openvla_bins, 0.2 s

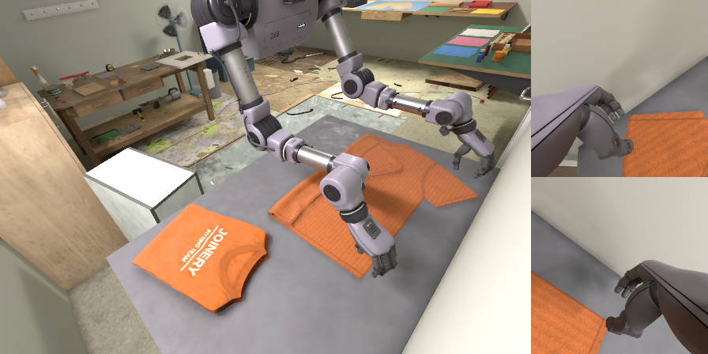R 274 204 673, 9 77 64, 70 41 -59, 44, tips 15 17 124, 23 76 125, 5 76 125, -13 77 122, -34 77 110. L 678 -24 879, 10 76 64, -70 -41 59, 43, tips 15 -18 125, 23 -76 125, 5 -76 125, -13 -77 121, -34 -77 109. Base. Camera 696, -10 -76 -64

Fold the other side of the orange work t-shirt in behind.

127 129 130 128 128 128 114 128 129 128 128 127 128 128 127 128 128 127 128 128 126 128 128 130 129 128 128 128 110 128 127 128 128 129 128 128 128 128 128 129 128 128 128 128 128 128 128
